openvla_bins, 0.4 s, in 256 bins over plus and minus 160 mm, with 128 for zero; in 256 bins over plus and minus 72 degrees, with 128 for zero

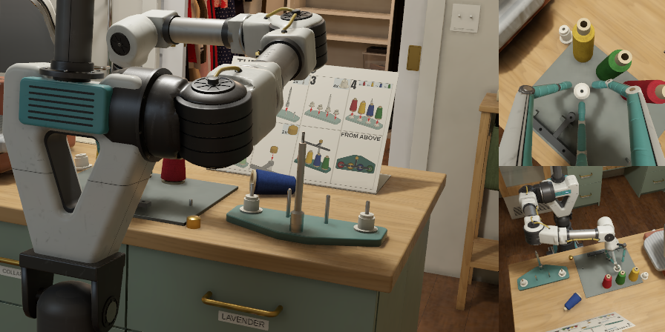R -290 -23 1801, -19 79 58, 96 28 -6, 47, tips 0 -30 199, 26 15 199, -26 15 199. Base. Camera 1414, 6 -97 -25

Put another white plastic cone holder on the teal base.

127 148 133 128 128 128 68 128 128 128 127 128 127 129 128 128 128 128 128
